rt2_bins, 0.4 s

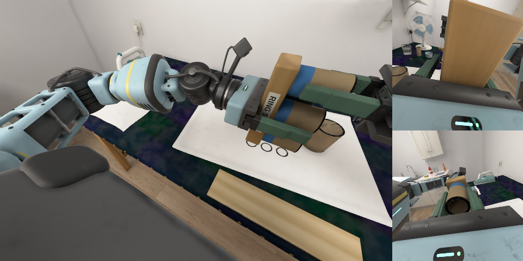R 451 -12 1128, -1 100 -1, 100 1 1, 42. L 453 -28 1068, 0 -100 0, -100 0 -1, 85. Base. Head 30 49. Camera 203 39 1241, 57 33 -75, 50 -87 0

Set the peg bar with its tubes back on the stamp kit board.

0 128 128 128 128 128 128 179 128 140 128 128 128 128 59 128 128 128 128 128
